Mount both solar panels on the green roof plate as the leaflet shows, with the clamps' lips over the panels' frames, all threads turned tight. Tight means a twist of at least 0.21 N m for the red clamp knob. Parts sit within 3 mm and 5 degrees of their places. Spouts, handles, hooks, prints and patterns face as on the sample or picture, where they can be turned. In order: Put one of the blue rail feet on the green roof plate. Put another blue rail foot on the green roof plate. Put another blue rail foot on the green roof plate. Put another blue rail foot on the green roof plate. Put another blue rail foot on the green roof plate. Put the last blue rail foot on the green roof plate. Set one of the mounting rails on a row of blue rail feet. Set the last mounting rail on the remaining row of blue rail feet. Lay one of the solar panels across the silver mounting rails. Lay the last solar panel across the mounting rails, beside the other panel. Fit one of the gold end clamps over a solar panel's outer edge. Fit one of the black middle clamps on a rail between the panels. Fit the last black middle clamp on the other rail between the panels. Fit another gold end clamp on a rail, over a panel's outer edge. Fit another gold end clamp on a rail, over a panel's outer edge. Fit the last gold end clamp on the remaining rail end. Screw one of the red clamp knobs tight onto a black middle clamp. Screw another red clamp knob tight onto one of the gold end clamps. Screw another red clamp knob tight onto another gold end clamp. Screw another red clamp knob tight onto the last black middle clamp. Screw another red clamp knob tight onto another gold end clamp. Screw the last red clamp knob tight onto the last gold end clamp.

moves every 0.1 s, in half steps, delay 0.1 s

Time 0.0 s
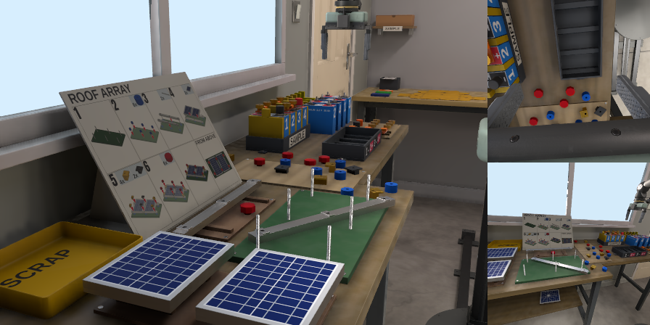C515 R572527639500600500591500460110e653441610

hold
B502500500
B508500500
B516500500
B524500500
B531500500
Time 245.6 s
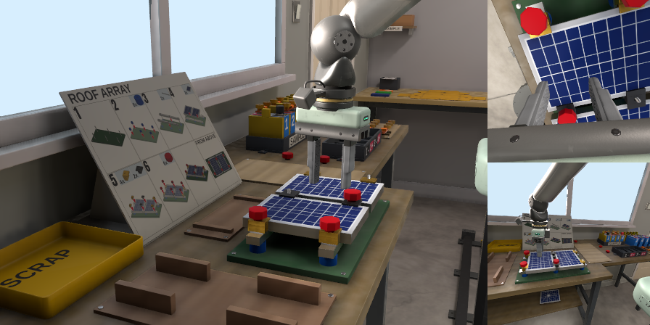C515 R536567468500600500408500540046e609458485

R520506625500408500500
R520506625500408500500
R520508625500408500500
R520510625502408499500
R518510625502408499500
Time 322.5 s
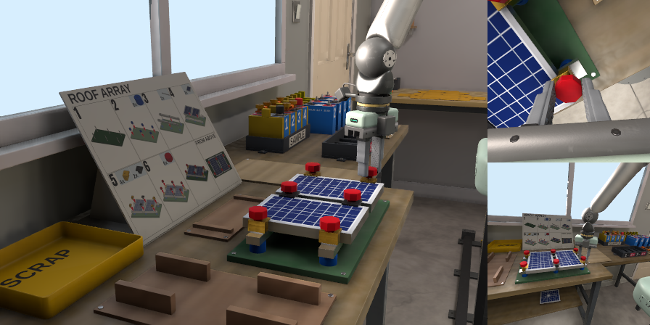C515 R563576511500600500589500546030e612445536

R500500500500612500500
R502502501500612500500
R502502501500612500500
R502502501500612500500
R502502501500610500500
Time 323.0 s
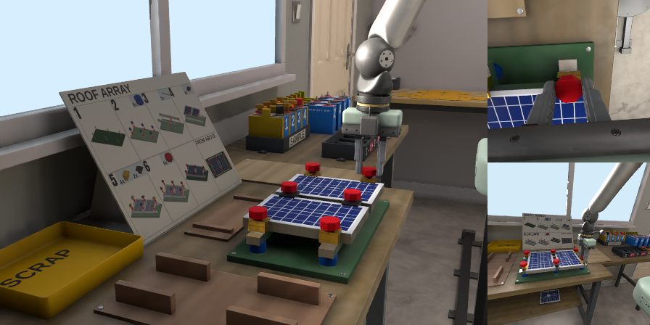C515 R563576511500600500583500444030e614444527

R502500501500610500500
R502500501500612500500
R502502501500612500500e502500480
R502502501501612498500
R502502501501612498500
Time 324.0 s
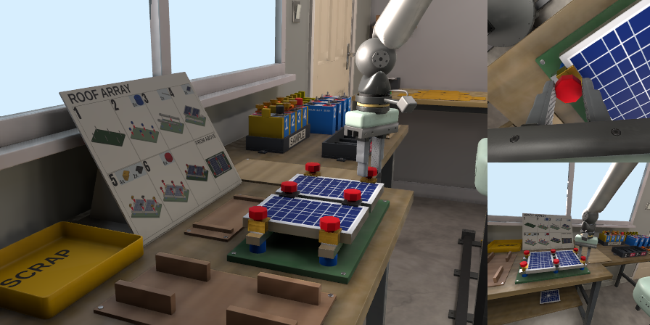C515 R563576511500600500409500458030e616444513

R502502501501612498500
R502502501501612498500e501504475
R500500500500612500500
R500500500500610500500
R500502500501612498500
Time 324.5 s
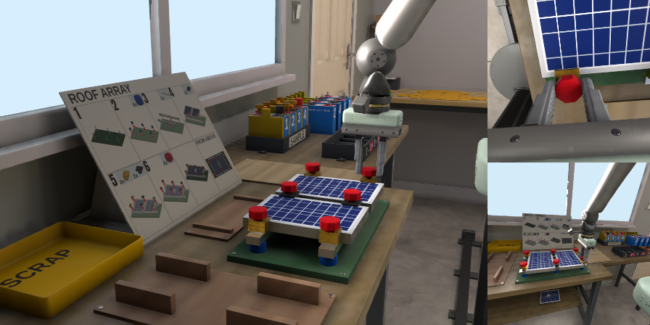C515 R563576511500600500419500559030e618445505

R500502500501612498500
R500502500500610500500
R500502500500612500500
R502502501500604500500e504520445
R500500500500564500500
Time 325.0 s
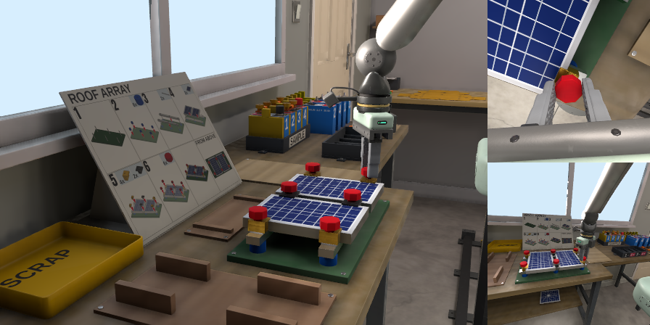C515 R563576511500600500509500600030e619448493

R500500500500522500500
hold
hold
R500500500500500500510
R500500500500500500508
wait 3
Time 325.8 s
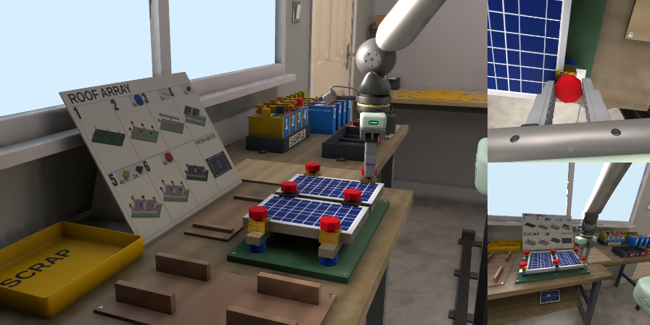C515 R563576511500600500519500598030e619449491

hold
hold
hold
R500500500500472500518
R500500500500426500500
R500500500500394500500
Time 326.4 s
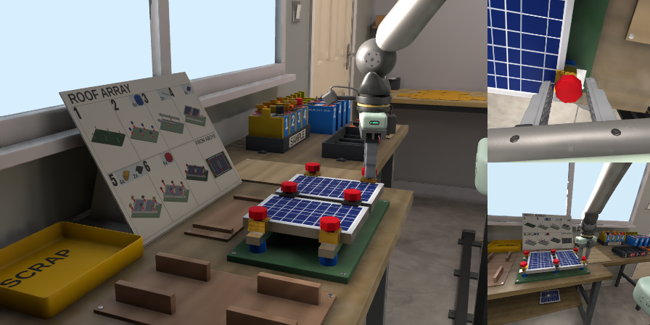C515 R563576511500600500503500600057e619448494

R500500500500382500500
R500500500500382500500
R499500502500382500500
R500500500500382500500
R500500500500382500500
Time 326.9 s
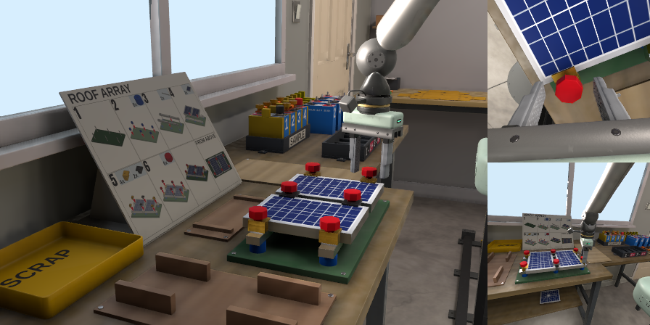C515 R563576511500600500412500548056e617445504

R500500500500382500500
R500500500501382498500
R500500500501382498500
R500500500498382499500
R502500501498382499500
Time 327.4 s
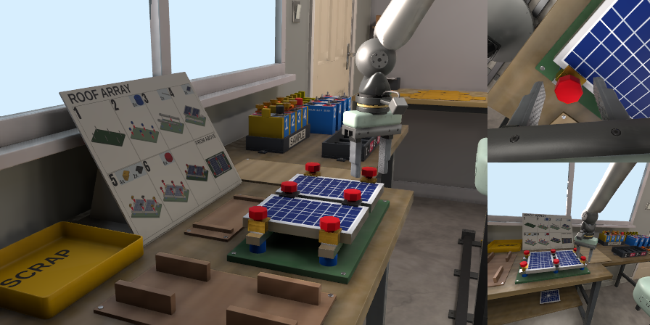C515 R563576511500600500419500441056e616444513

R500500500500382500500
R500500500500382500500
R500500500500382500500
R500500500500382500500
R500500500500384500500
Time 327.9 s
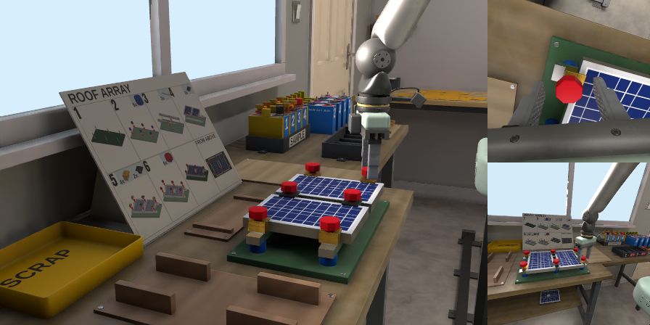C515 R563576511500600500518500402056e615444520

R500500500500382500500
R500500500500382500500e494502534
R500500500500382500500
R499500502500382500500
R500500500500382500500
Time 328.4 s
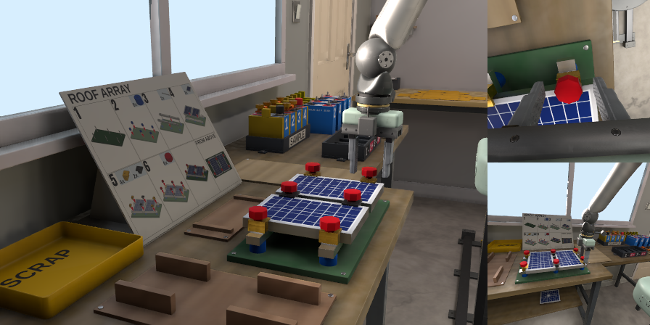C515 R563576511500600500596500473056e613444528

R500500500500384500500
R500500500500384500500
R500500500500382500500
R500500500500382500500
R500500500500382500500
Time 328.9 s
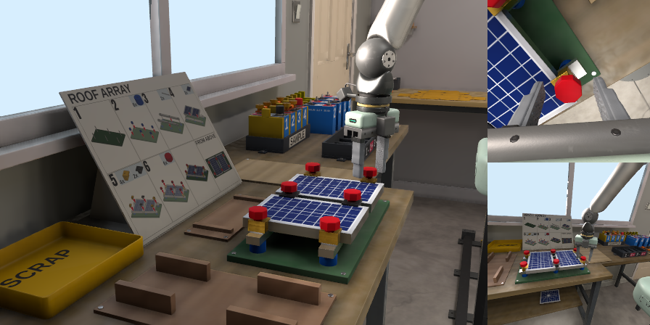C515 R563576511500600500566500575056e611445536

R500500500500408500460
R500500500500456500460
R501502498498490499460
R502502501498500499469
hold
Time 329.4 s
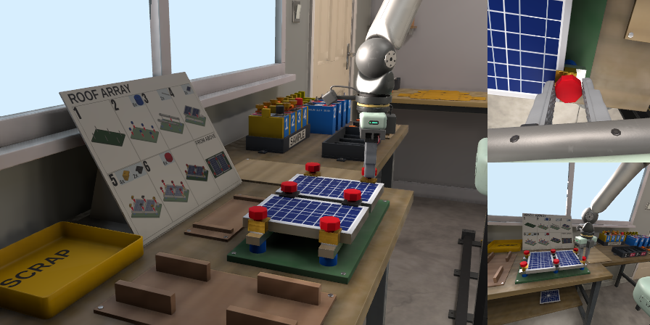C515 R563576511500600500518500598030e611446540

hold
R500502500500528500500
R502502501500576500500
R502502501500608500500
R502502501500618500500e504496472
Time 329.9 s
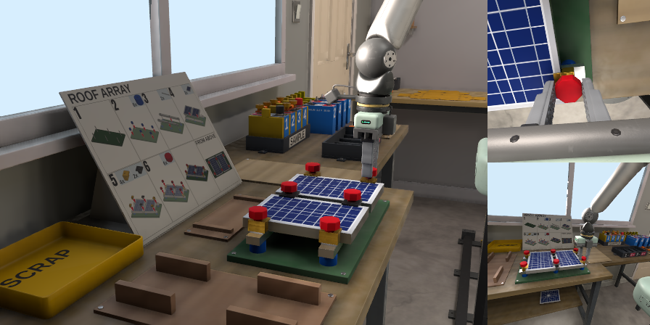C515 R563576511500600500561500579030e612445536

R502502501500620500500
R502502501500620500500
R502502501500620500500
R502502501500620500500
R500502500500620500500
